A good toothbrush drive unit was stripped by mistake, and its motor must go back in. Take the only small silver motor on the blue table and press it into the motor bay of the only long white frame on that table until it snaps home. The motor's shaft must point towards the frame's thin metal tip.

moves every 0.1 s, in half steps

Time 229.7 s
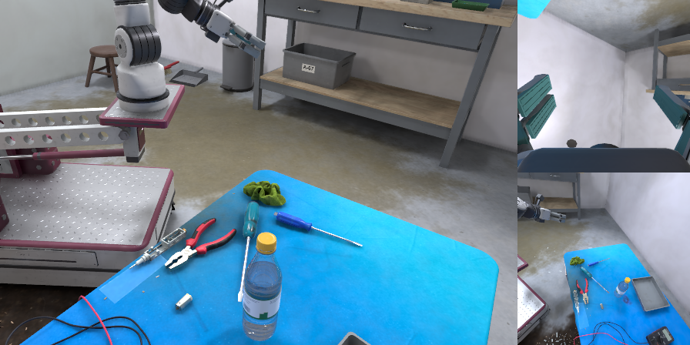C531 R500565519585550516478505597120e402477558

R498496499500500500460
R496502491494502503460
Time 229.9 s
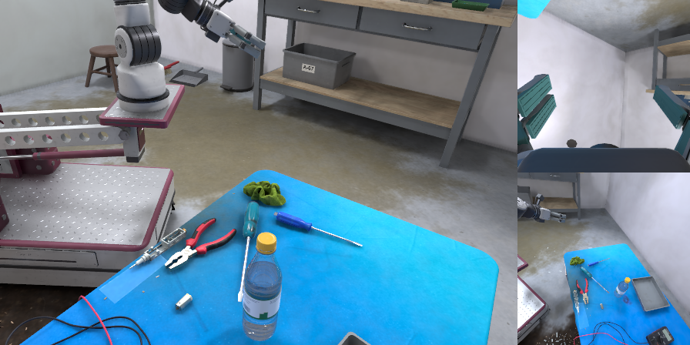C531 R500565518585551516478506597116e402477558

R493510476485504508460
R489522453478506511460
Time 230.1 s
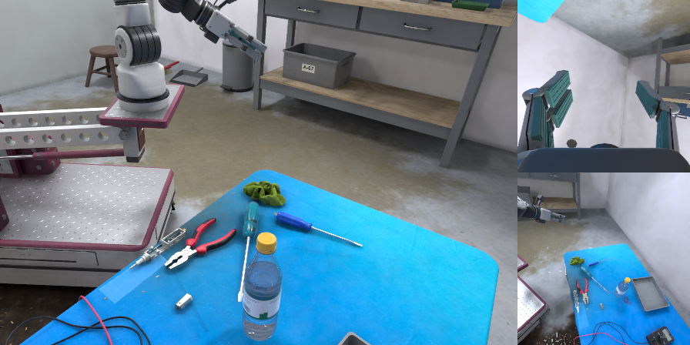C531 R499567515583555511479512597072e402477558

R485534431475506514460
R480542414473506517500
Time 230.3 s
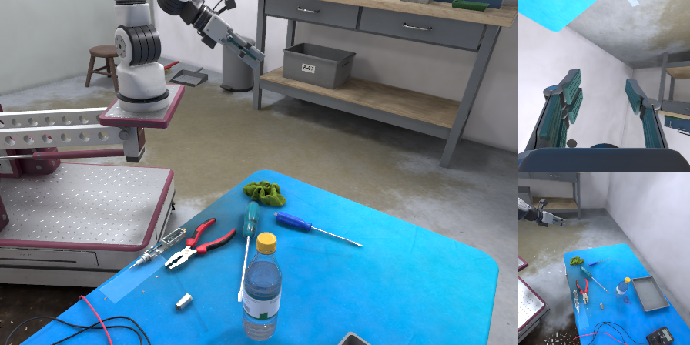C531 R497572506580560503480521596048e405477556

R479546404472506519500
R478548402472506519500
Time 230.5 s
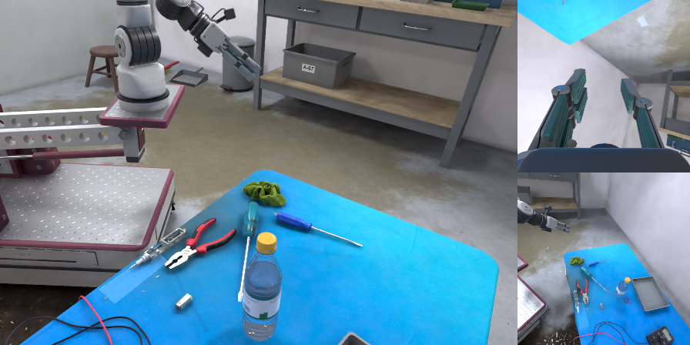C531 R495577495575566495480529594045e409477551

R478550402471506521500
R478550402471506525500
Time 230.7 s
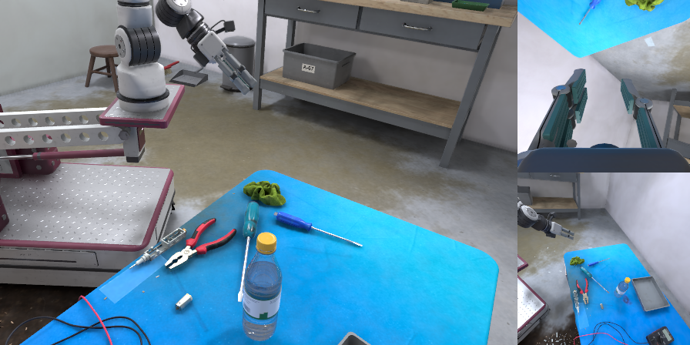C531 R493583485569571487479538590045e414477545

R478548402470506527500
R478548402470504527500
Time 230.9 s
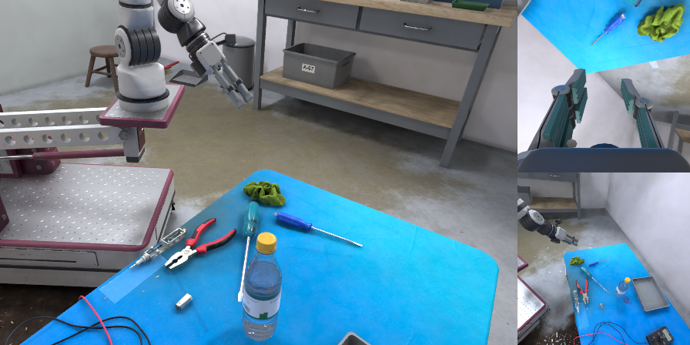C531 R490589474562575477476545586045e418478540

R477548404471502528500
R479548404471502528500
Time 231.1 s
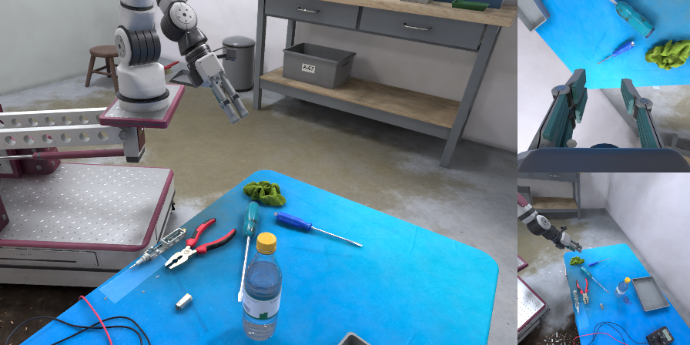C531 R488595463553579469471551581045e424480533

R480546403472502530500
R478548402473502533500
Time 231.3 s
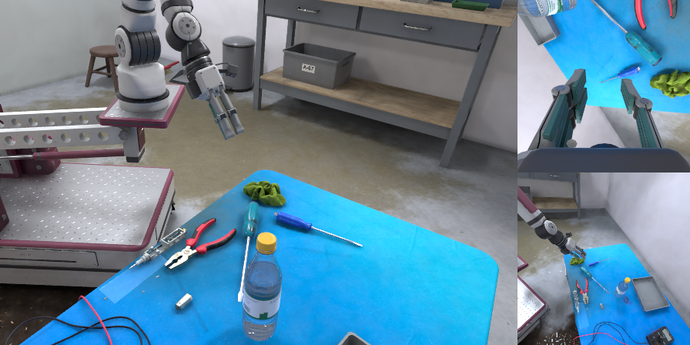C531 R486600452544581461465555576045e429483527

R478546402473500533500
R478548402475500534500
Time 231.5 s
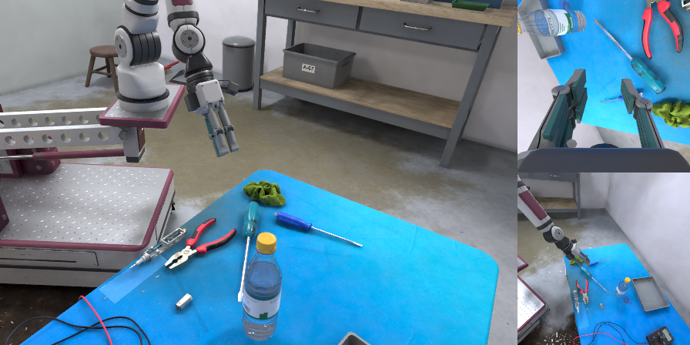C531 R483607442533582454457557570045e437487521

R478546402477500535500
R480544403478498536500
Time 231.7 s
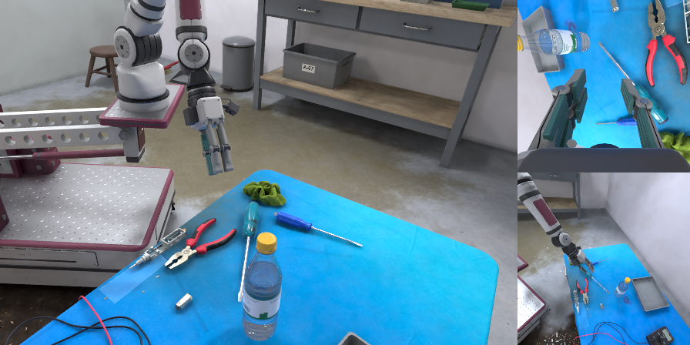C531 R480612431522582448449556566045e449493518

R481546405481498535500
R480554407481498535500
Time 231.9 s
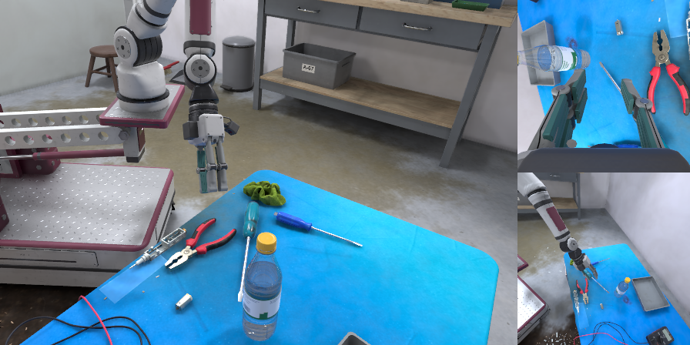C531 R478618420512581443441552562045e459500514

R480558412481498535500
R484564416484500534500
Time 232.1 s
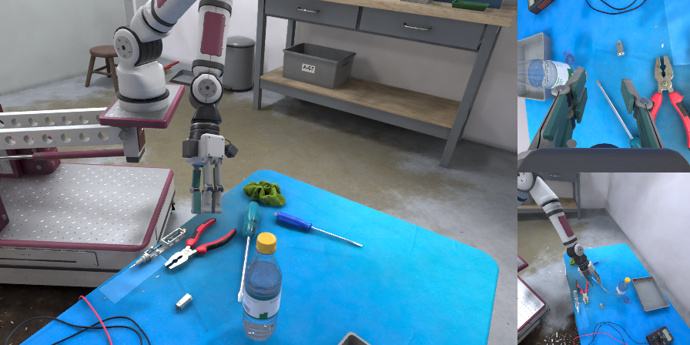C531 R475626411501578438434547558045e471511511

R483570422486500534500
R481574430489498533500
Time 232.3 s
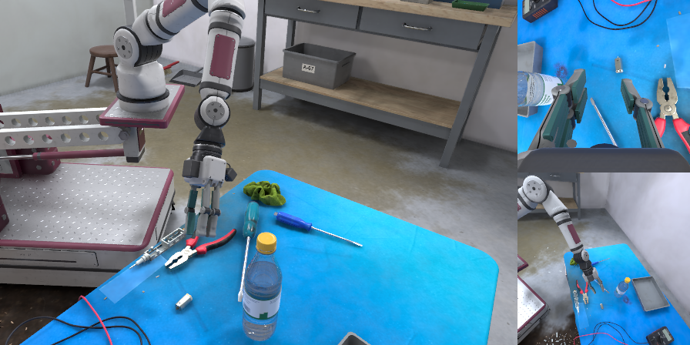C531 R473634402491575435428541556045e478523506

R483580439489498533500
R486574454491500529500e542612473
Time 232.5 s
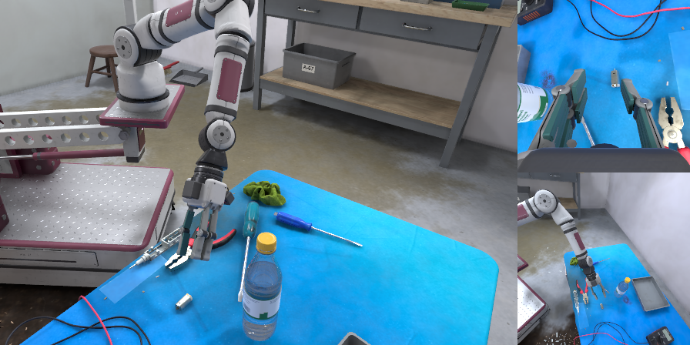C531 R471643396483571432423533555045e482535501

R490566467492500527500e531596480
R491546479493500521500e517570484
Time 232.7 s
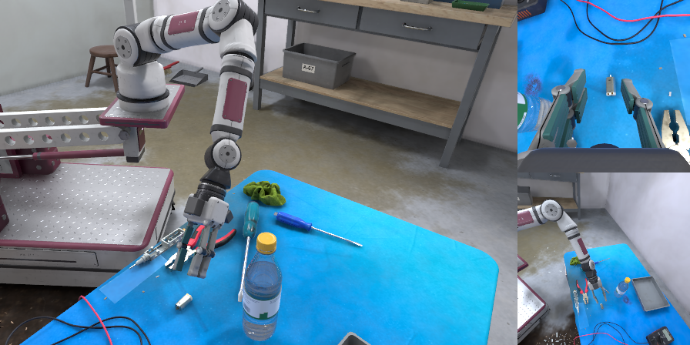C531 R470650393476568431420526554045e485545499

R495532488496500516500e509550487
R497516494497500510500
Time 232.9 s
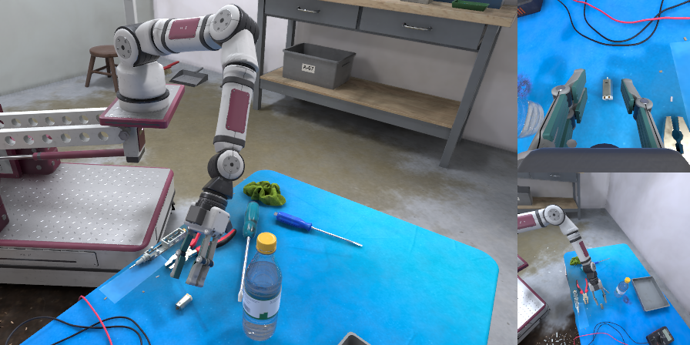C531 R470653391472566430419523554045e486550497

hold
hold
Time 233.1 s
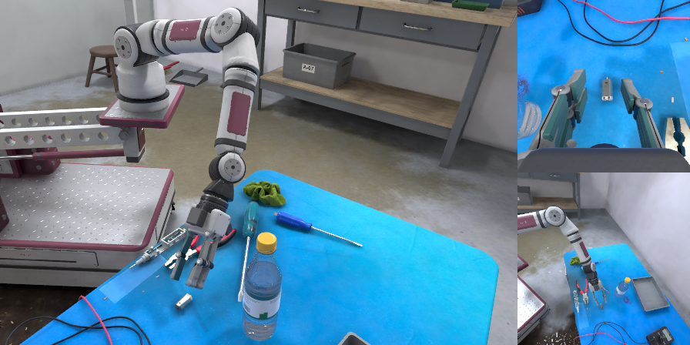C531 R469653391471565430419522554045e487552497

hold
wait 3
R499492502
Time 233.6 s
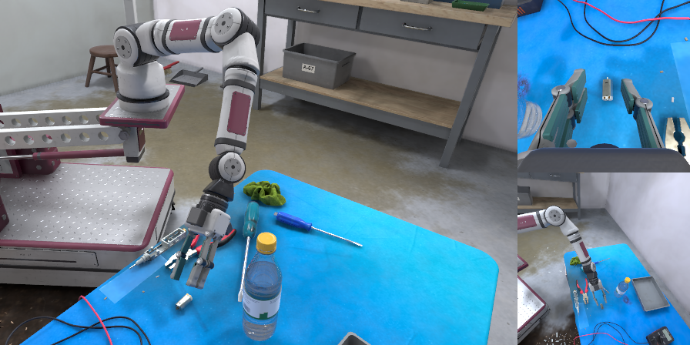C531 R470653391471565430419522554045e487552497

hold
hold
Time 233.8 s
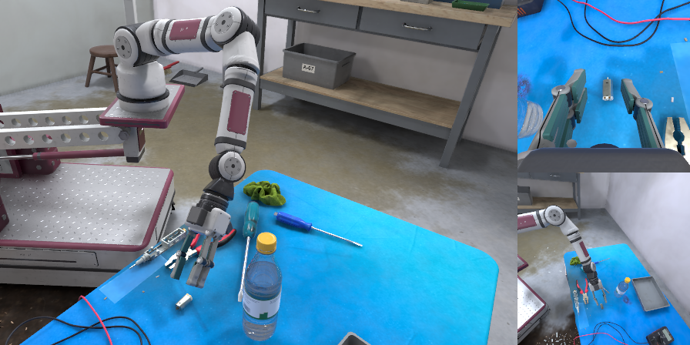C531 R470653391472565430419523554045e487551497

hold
R496510495500500500482
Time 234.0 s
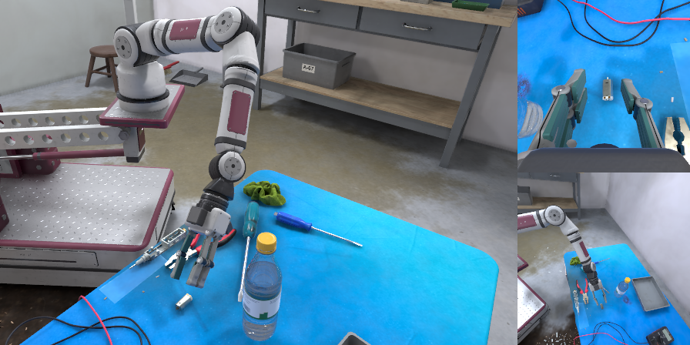C531 R470653392472565430419523554045e487551497

R494526490
R493536487
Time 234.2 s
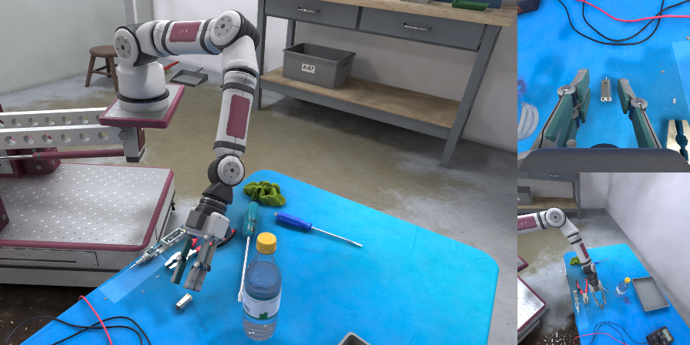C531 R469656390471565430419522554028e487554496

R495538488501498498500
R497530494
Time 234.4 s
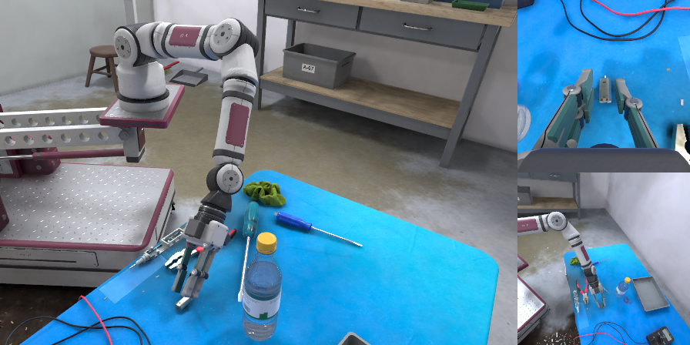C531 R469661389472565430419522553027e486559494

R496518498
hold
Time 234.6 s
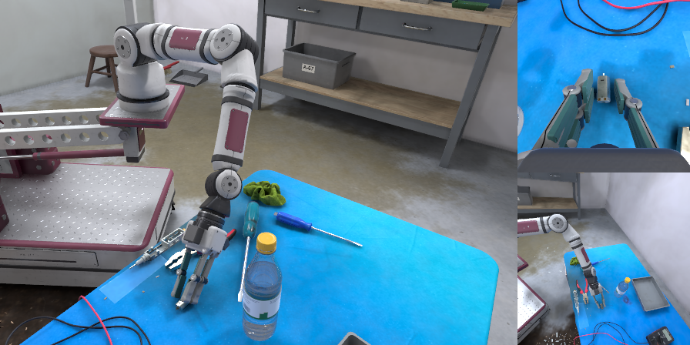C531 R468663389472566430418523553027e487561494

hold
hold
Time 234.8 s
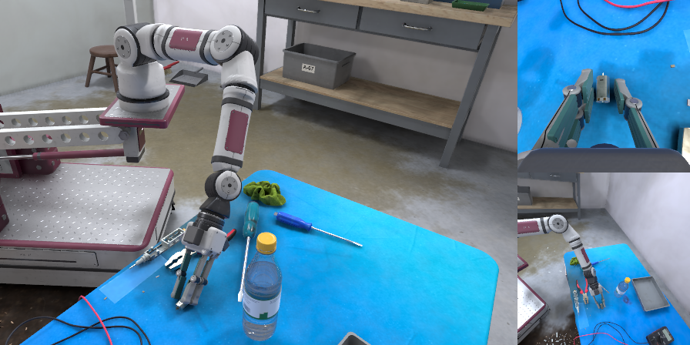C531 R468664389472566430418523553027e487561494

R500496500500500500482
hold
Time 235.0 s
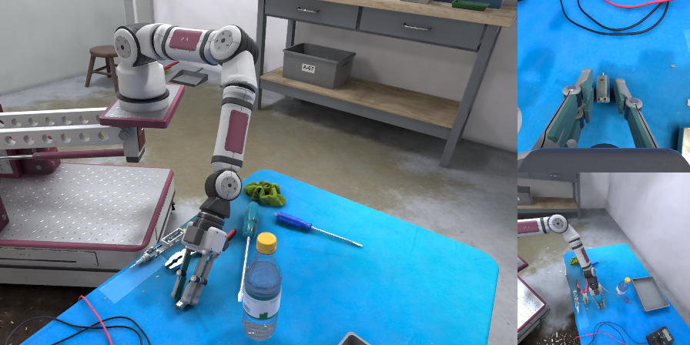C531 R468664388472566430418522553027e487561494

hold
hold
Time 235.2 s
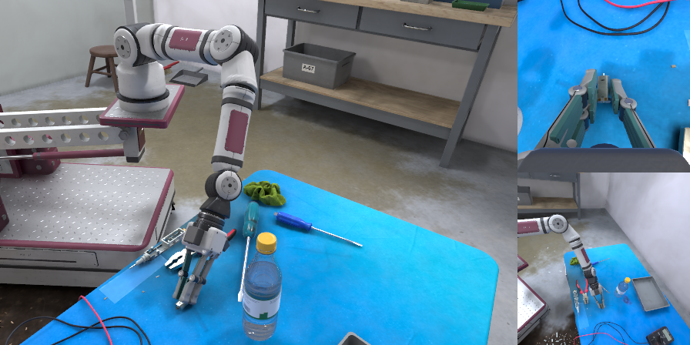C531 R468664388472566430418523553017e487561494

hold
hold
R497484505
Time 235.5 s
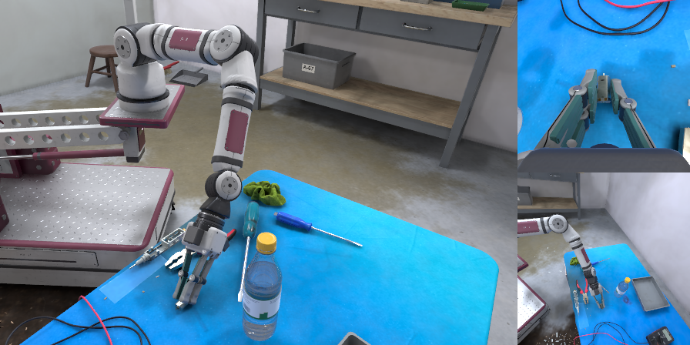C531 R468664388472566430418523553017e487561494

R494470511501500498500
R486452522504502497500
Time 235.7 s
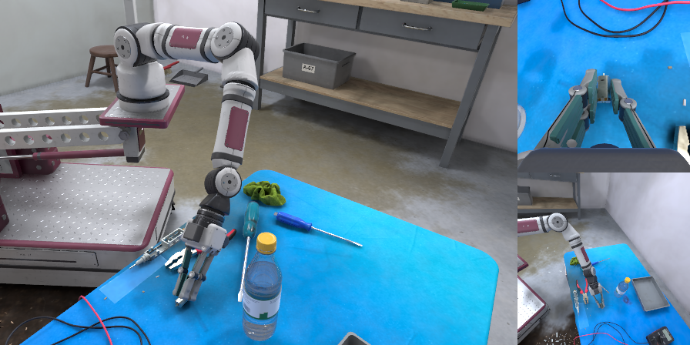C531 R468661389473566430418523553017e487559495

R476444537506504497500
R466450559507502495500
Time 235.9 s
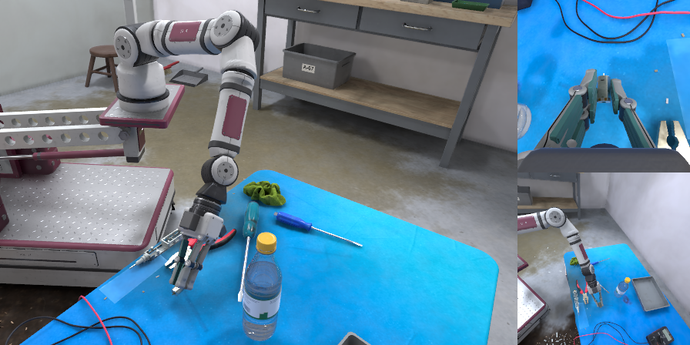C531 R466655393473568432419523555017e486551497

R455466576507502495500
R449480582507504495500
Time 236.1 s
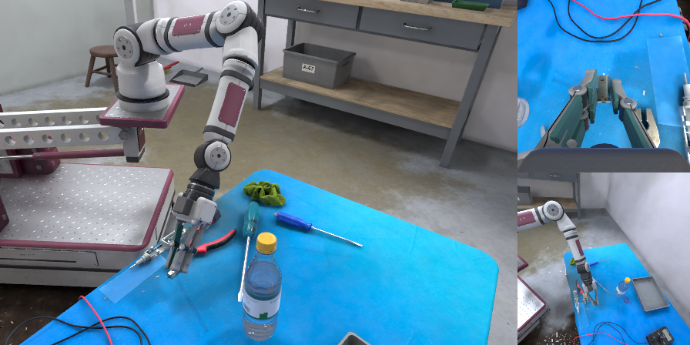C531 R461651401474570434420523555017e491549505

R445492584509504496500e536508565
R447500581509504496500e527512551
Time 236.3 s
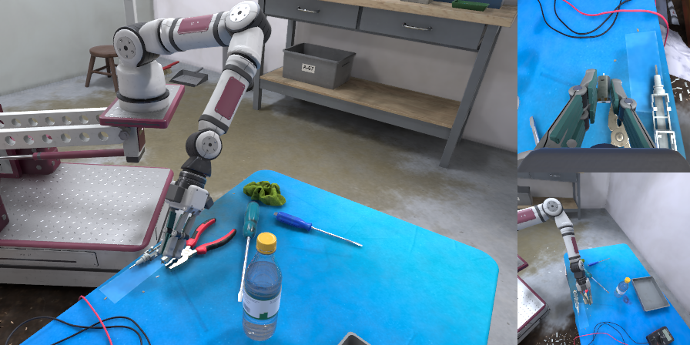C531 R455651410475573436421523557017e495550513

R454504573507504495500e521514541
R462510557507502495500
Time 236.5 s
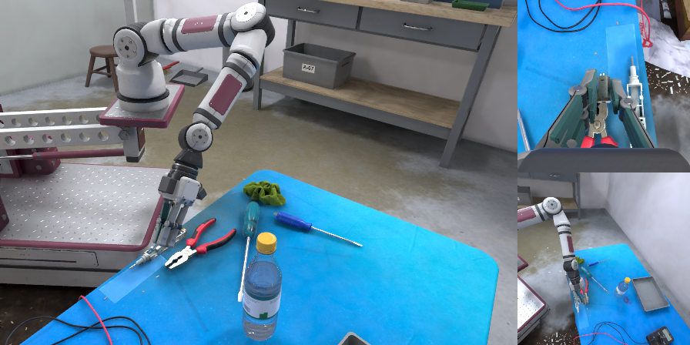C531 R450651419476575439423523559017e498552518

R470514543506502497500
R479512530505502498500
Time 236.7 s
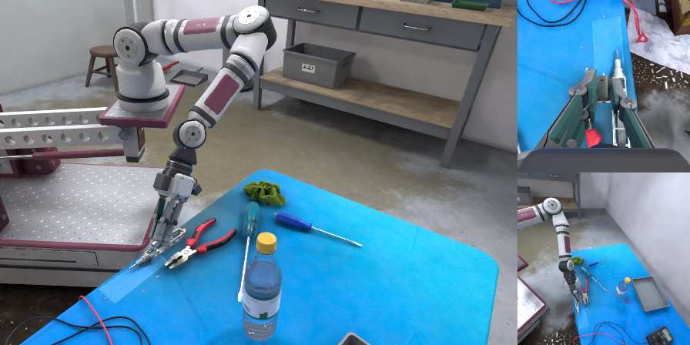C531 R447653424477577441423523560017e499554520

R490510519505502498500
R495506509
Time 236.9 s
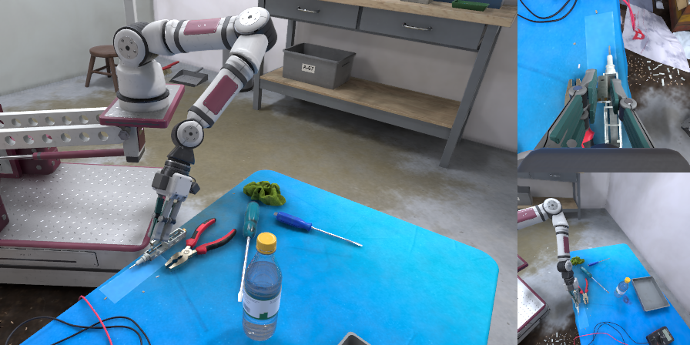C531 R446654426477578442424522561017e499554520

hold
R498496499
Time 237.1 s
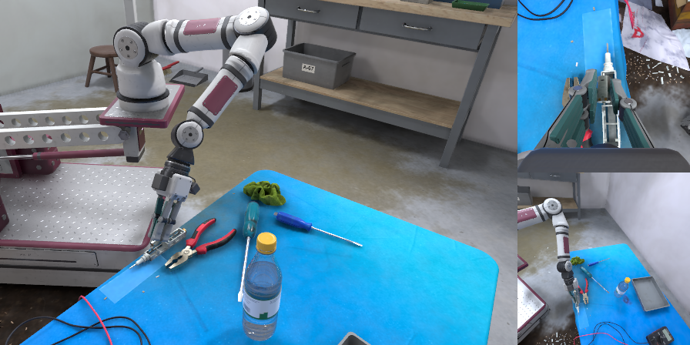C531 R446655426477579443424522561017e499554520

hold
hold
hold
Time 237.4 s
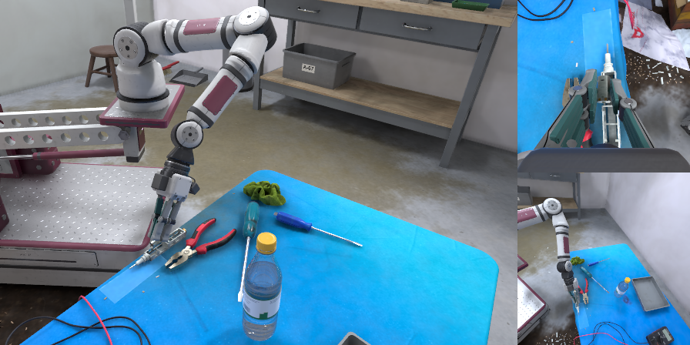C531 R446655426477579443424522561017e499554519

R496500503498500499500
R495506502499500497500
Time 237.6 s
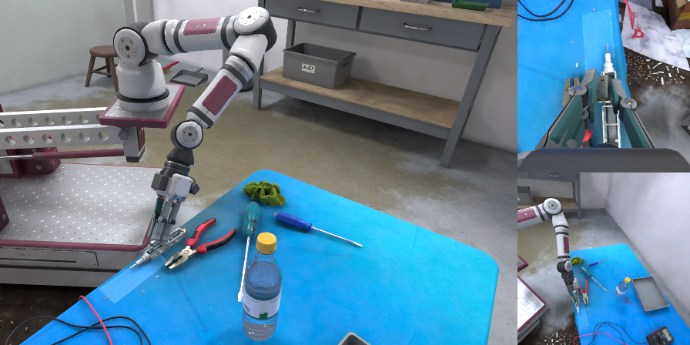C531 R446655426477578443424522561017e499555520

R495510502
R497512501
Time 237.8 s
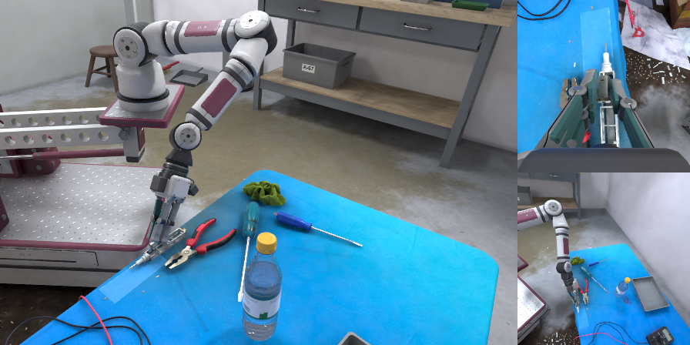C531 R445657426477579443424523561017e500557519

R499514502
R499514502
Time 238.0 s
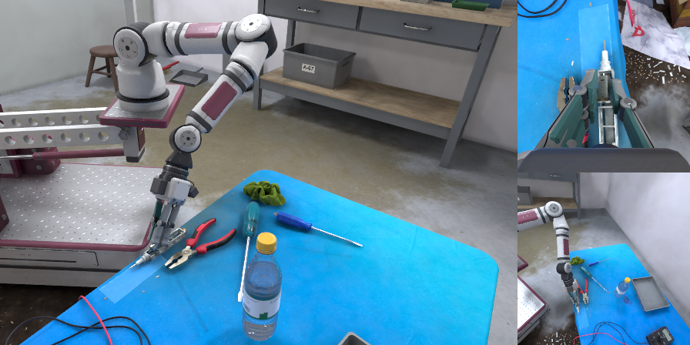C531 R445658426477579443424523561017e500559520

R500512500
R500510500
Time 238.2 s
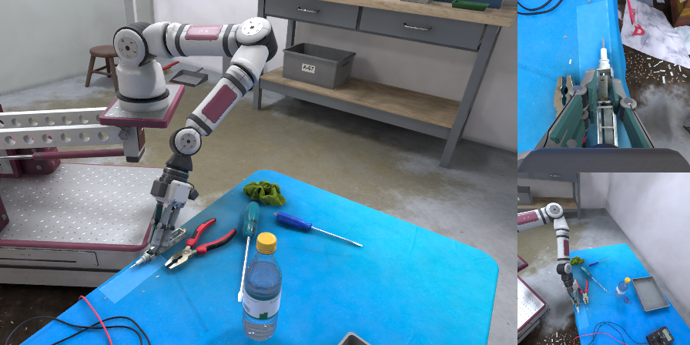C531 R445660426477579443424523561017e500561520

R497506501
R497504501500500500510
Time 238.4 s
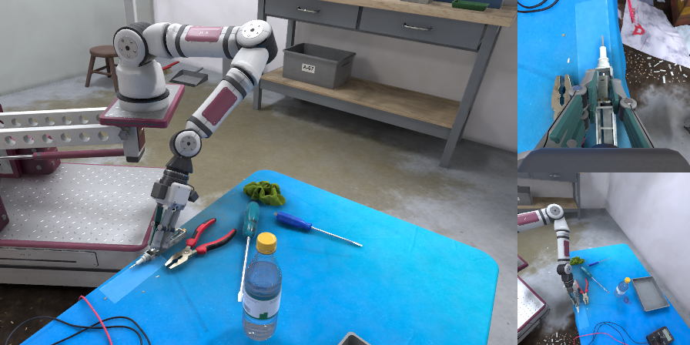C531 R445661426477579442424523561017e501562520

R500500500500500500506
R500498500
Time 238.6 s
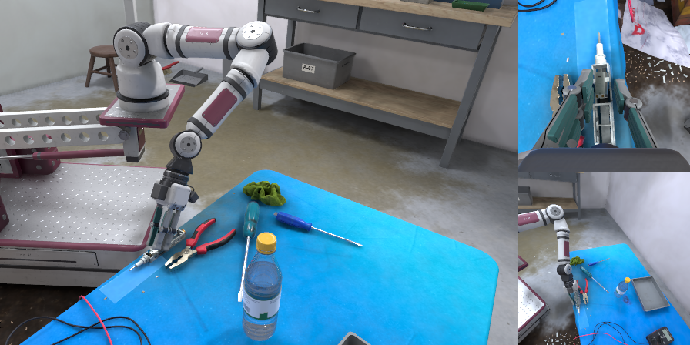C531 R445662426477579442424523561027e501563520

hold
R497496501
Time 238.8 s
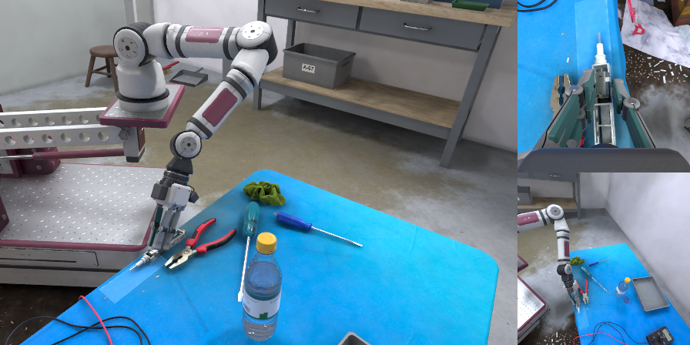C531 R445662426477579442424523561023e501563520

R497490501
R498482499
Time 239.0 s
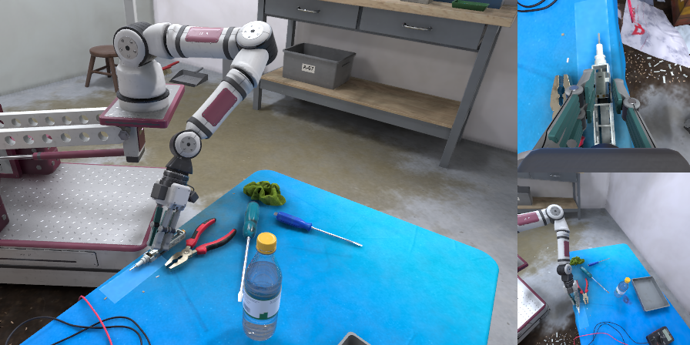C531 R445661426477579443424523561023e501563520

R500476500
R499474502
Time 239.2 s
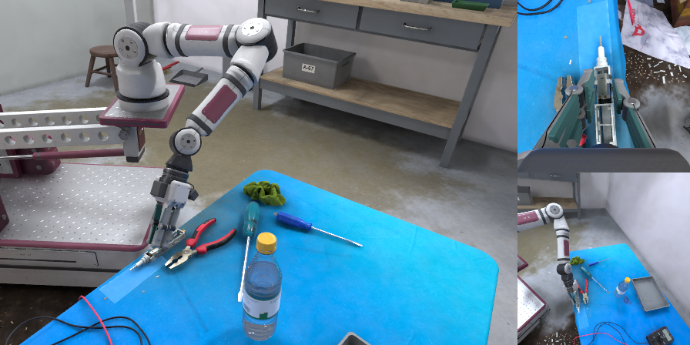C531 R445659426477579442424523561023e500560520

R499482502
hold
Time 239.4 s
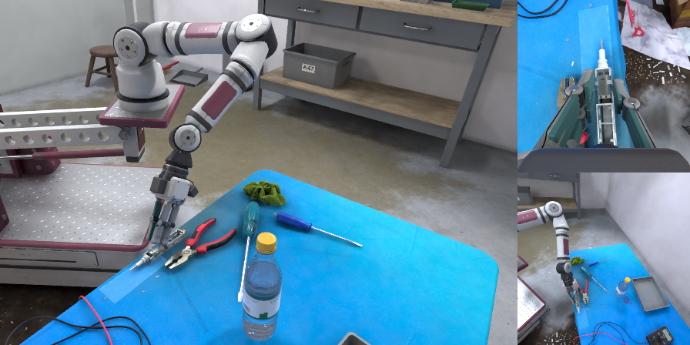C531 R445657426477579442424523561023e500558520

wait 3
R500498500
hold
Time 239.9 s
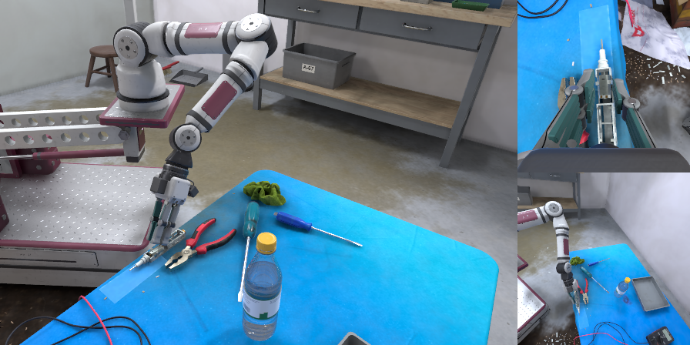C531 R445657426477579443424523561023e500558520

hold
hold
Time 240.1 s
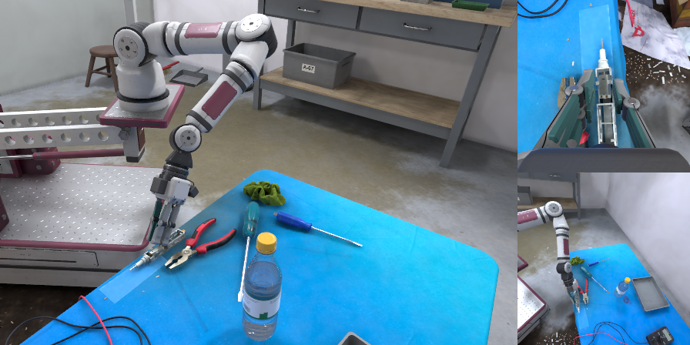C531 R445658426477579443424523561023e500558520

R498506499495500497503
R497514496489496494500
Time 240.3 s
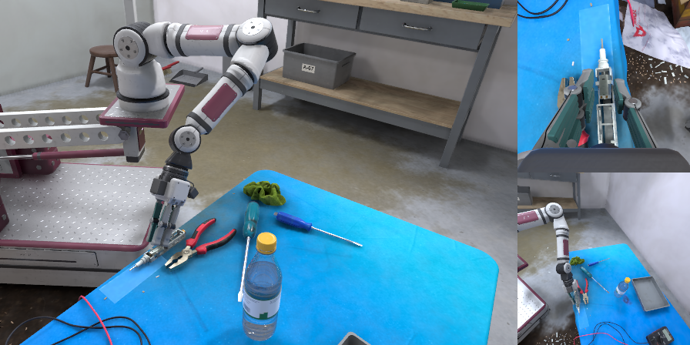C531 R445659426479577440424525560026e501561521

R497518496488496496500
R497514496488496496500
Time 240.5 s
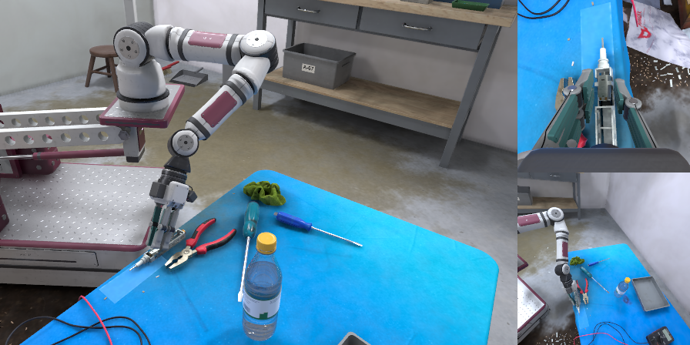C531 R445661425481575437424529558026e503569523

R500510500
R497506501
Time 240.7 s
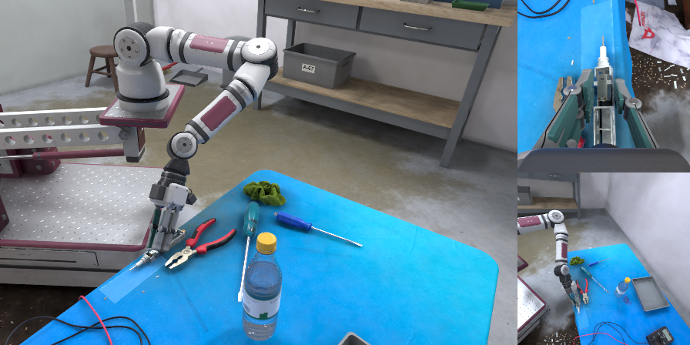C531 R445662425482574435424531557026e503575525

hold
hold
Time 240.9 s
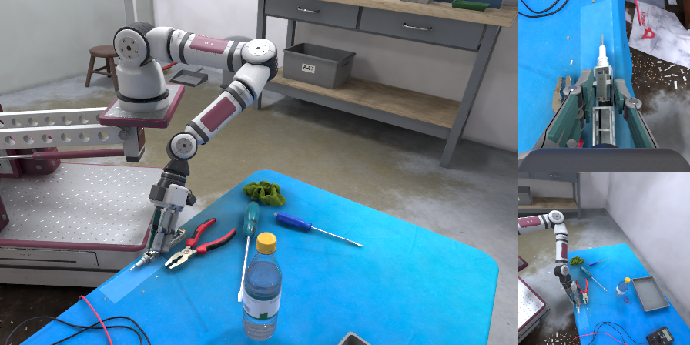C531 R445663425482574435424531557026e503576525

hold
R500496500500500500488
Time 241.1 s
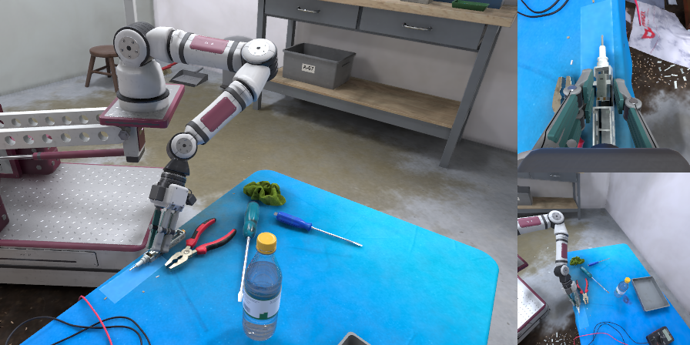C531 R445663425482574435423531557025e503576525

hold
hold
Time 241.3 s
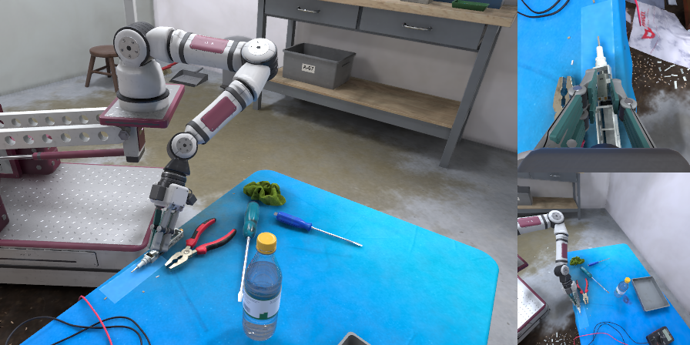C531 R445663425482574435424531557017e503575526

hold
hold
R499498502500500500495
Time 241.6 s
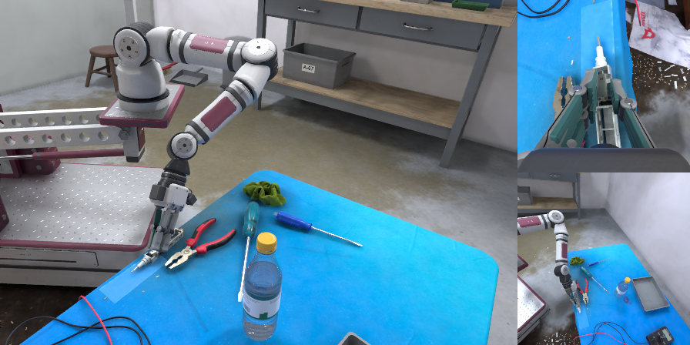C531 R445663425482574435424531557017e503575526

hold
hold
R498498499
